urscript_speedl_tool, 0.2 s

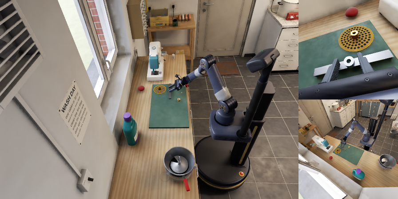R 68 1321 1459, -82 57 5, 6 0 100, 48. Base. Camera 1371, -7 70 71, 99 10 0

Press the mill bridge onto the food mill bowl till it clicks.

speedl(in_tool([0.002, 0.000, 0.010, 0.00, 0.00, 0.00]), a=5)
rq_move(143)
set_base([0.000, 0.000, 0.00])
